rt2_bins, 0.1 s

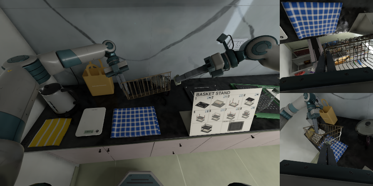R 516 -189 1229, 18 76 -63, 54 -61 -58, 3. L 532 73 1121, -62 -37 -69, 29 -93 24, 5. Base. Head 0 46. Camera 136 -2 1531, 69 0 -72, 0 -100 0

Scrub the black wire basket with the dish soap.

0 127 133 127 116 126 123 255 129 130 127 130 129 130 255 128 128 128 128 128
